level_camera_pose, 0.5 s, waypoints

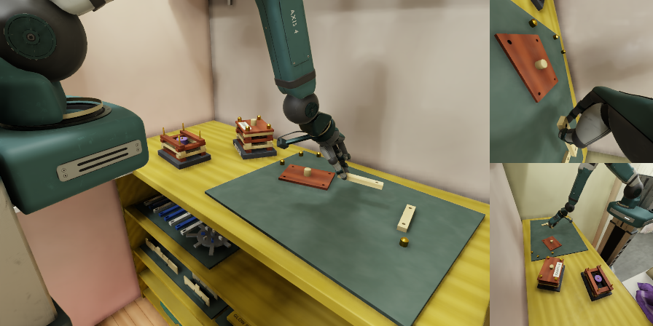R 252 337 666, 44 87 -24, 49 -1 87, 8, tips 15 30 124, 16 60 126, 7 45 63. Base. Camera 424, 0 42 91, 100 1 0
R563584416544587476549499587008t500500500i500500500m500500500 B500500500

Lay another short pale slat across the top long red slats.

R521567441550586492518498598000t501510498i501490497
